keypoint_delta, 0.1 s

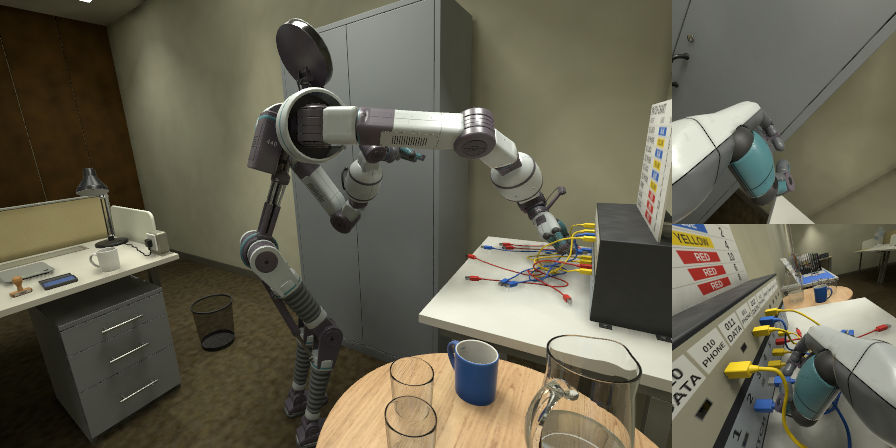R 754 408 1022, 51 71 -48, -69 0 -72, 1, tips 24 43 133, 27 72 135, 9 55 78. L 350 92 1361, 94 34 -2, -2 0 -100, 7, tips 24 -39 133, 27 -78 135, 9 -54 93. Base. Camera 1251, -2 24 97, 100 7 0

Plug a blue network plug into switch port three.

R504499498494502498501502504t503519490i504483490m500500500 L500500500500500504500500495t500500500i500500500m500500500 B500500500
